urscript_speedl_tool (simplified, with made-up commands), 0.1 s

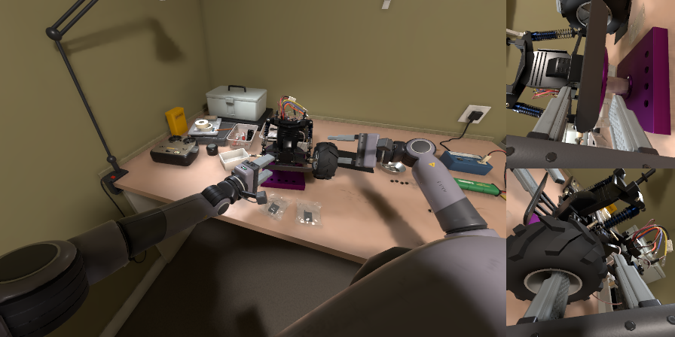R 249 301 495, -85 22 47, 6 -86 51, 56. L 47 341 455, 68 4 73, -4 100 -1, 48. Camera 450, 0 61 79, 100 0 0

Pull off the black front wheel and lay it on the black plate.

right: speedl(in_tool([0.003, 0.003, 0.003, 0.00, 0.00, 0.00]), a=5)
right: rq_move(103)
left: speedl(in_tool([-0.001, 0.001, 0.005, 0.00, 0.00, 0.00]), a=5)
left: rq_move(124)
